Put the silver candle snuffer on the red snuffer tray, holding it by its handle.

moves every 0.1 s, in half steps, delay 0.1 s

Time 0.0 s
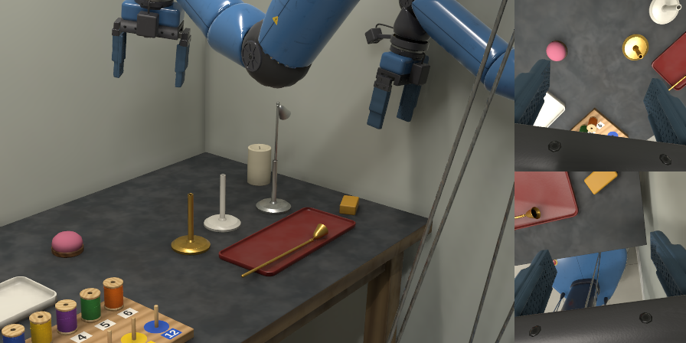C520 R566617633484599502565509576094e618581568 L458591601491599512599511489094e510563537

hold
R494500499501500502500
R487500500504498505500
R472500500506496511500
R454500501508494516462
R440502503513490523500
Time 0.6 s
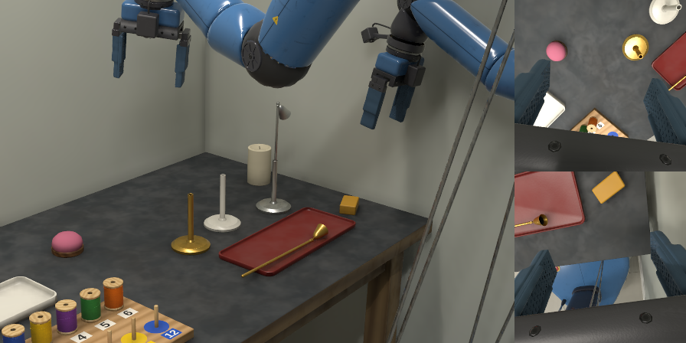C520 R560617633477597506562510578094e619581568 L458591601491599512599511489094e510563537

R429504504519488526500
R425506507521490529500
R427506508521490532500
R430508509523488531500
R435510512525490531500
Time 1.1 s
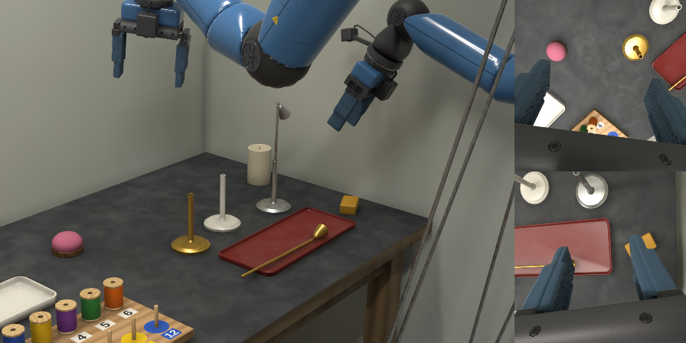C520 R538619635449583521549509587056e623581566 L458591601491599512599511489094e510563537

R440514513525490531500
R446516513524490529500
R453514515523492525500
R462512513521494522500
R475510510515496519500
